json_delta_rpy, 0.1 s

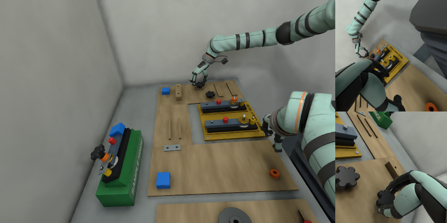R 432 -520 38, 0 -1 -100, 95 31 0, 32, tips 13 15 104, 19 61 105, 6 60 105. L 290 -55 98, -1 0 -100, 1 100 0, 30, tips 13 -10 91, 13 -69 91, 5 -36 62. Base. Camera 528 300 501, 8 -79 -60, -99 -2 -11

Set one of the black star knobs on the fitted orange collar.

{"right": {"position": {"x": -7.4, "y": 10.2, "z": 4.4}, "rotation": {"roll": 0.0, "pitch": 0.0, "yaw": 7.3}, "grip": 0.22}}
